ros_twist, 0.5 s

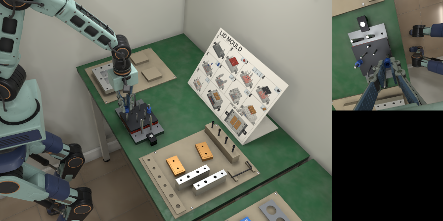R 418 -63 117, -1 0 -100, -98 -19 1, 15. Base. Camera 267 -964 1059, 23 64 -73, 95 -32 1

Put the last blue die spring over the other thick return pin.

twist: {linear: {x: -0.001, y: -0.002, z: -0.008}, angular: {x: 0.00, y: 0.00, z: 0.00}}
gripper: {position: 0.007}
cmd_vel: {linear: {x: 0.000, y: 0.000}, angular: {z: 0.000}}
